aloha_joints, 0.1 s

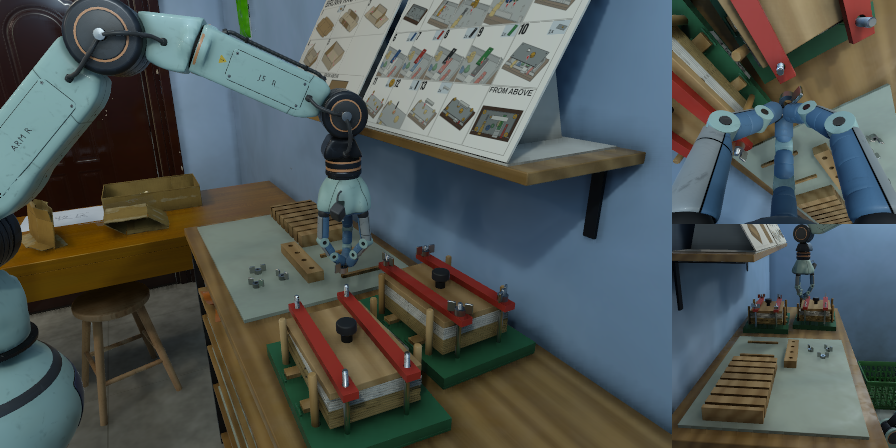R joints 33 30 79 5 64 -135, 466 -305 164, -1 0 -100, -17 99 1, 1, tips 0 -10 146, 7 4 145, -7 4 146. Torso joints 268. Base. Camera -61 -865 513, 63 69 -35, 73 -68 -4
[0.578, 0.529, 1.387, 0.087, 1.115, -2.355, 0.01, 0.000, -0.010, 0.146, 0.007, 0.004, 0.145, -0.007, 0.004, 0.146, 0.268, 0.000, 0.000, 0.000]

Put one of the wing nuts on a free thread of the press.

[0.579, 0.528, 1.390, 0.086, 1.112, -2.357, 0.00, 0.000, 0.003, 0.139, 0.003, -0.004, 0.141, -0.004, -0.003, 0.143, 0.268, 0.000, 0.000, 0.000]
